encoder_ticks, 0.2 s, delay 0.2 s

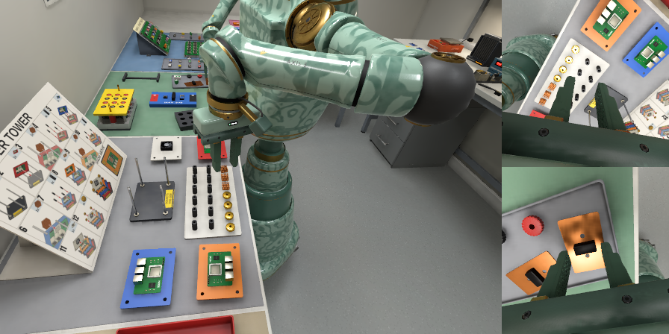R joints 62 110 -117 113 -116 40 97, 121 -548 900, 0 0 -100, -99 15 0, 40. L joints 40 95 -36 133 127 -106 -6, 292 391 1125, 0 -1 -100, 98 19 0, 28. Torso joints 440. Base. Camera 407 806 1488, -29 -70 -65, -95 31 9
2757,3297,715,3330,723,2506,3148,40,2504,3130,1633,3559,3496,842,1984,28,440,0,0,2048

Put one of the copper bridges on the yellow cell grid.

2761,3260,678,3300,716,2465,3183,40,2504,3130,1633,3559,3496,842,1984,28,440,0,0,2048
